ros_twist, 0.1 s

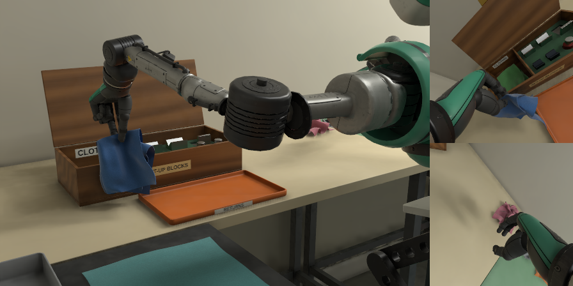R 566 -243 117, -1 -1 -100, 94 35 -1, 31, tips 15 24 125, 24 70 125, 6 70 125, -10 40 66, -21 39 59. L 484 587 165, 1 -1 -100, -100 0 -1, 0, tips 13 -33 124, 24 -48 125, 6 -49 125, -10 -43 56, -22 -42 51. Base. Camera -514 946 434, 82 -50 -27, -52 -85 -1

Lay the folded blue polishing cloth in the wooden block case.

right_twist: {linear: {x: 0.000, y: 0.000, z: 0.000}, angular: {x: 0.00, y: 0.00, z: 0.00}}
right_gripper: {position: 0.031}
right_thumb: {thumb_x: 0.000, thumb_y: 0.000, thumb_z: 0.000}
right_index: {index_x: 0.000, index_y: 0.000, index_z: 0.000}
right_middle: {middle_x: 0.000, middle_y: 0.000, middle_z: 0.000}
right_ring: {ring_x: 0.000, ring_y: 0.000, ring_z: 0.000}
right_little: {little_x: 0.000, little_y: 0.000, little_z: 0.000}
left_twist: {linear: {x: 0.107, y: 0.009, z: -0.060}, angular: {x: 0.00, y: 0.00, z: 0.00}}
left_gripper: {position: 0.000}
left_thumb: {thumb_x: 0.000, thumb_y: 0.000, thumb_z: 0.000}
left_index: {index_x: 0.000, index_y: 0.000, index_z: 0.000}
left_middle: {middle_x: 0.000, middle_y: 0.000, middle_z: 0.000}
left_ring: {ring_x: 0.000, ring_y: 0.000, ring_z: 0.000}
left_little: {little_x: 0.000, little_y: 0.000, little_z: 0.000}
cmd_vel: {linear: {x: 0.000, y: 0.000}, angular: {z: 0.00}}
